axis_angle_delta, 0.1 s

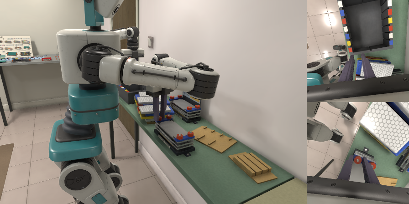R 321 -73 85, 1 0 -100, 92 39 1, 31. L 300 335 177, 0 0 -100, 99 12 0, 23. Base. Camera 2 -863 500, 32 87 -37, 94 -33 2

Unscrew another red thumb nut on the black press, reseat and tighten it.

right position: 0.0 0.0 0.0; rotation: 0.00 0.00 1.00 15.2; gripper: 2.0
left position: 0.0 0.0 0.0
base: 0.0 0.0 0.0
